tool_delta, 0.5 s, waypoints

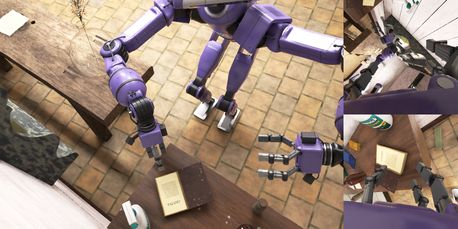R -144 1088 364, 14 88 -45, -24 47 85, 78. L 185 824 293, -98 17 14, -21 -57 -79, 128. Camera 1210, -7 89 46, 100 8 0

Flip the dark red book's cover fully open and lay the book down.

R499499501 L500500500
